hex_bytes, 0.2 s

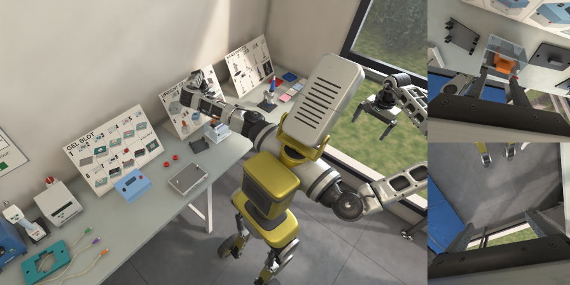R 602 728 713, 0 100 0, -60 0 80, 110. L -17 993 1113, 33 90 -27, 64 0 77, 49. Base. Camera 1163, 0 75 66, 100 0 0

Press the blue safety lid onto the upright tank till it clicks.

80080080080080080000084179A7657908B36EA8DD800800800
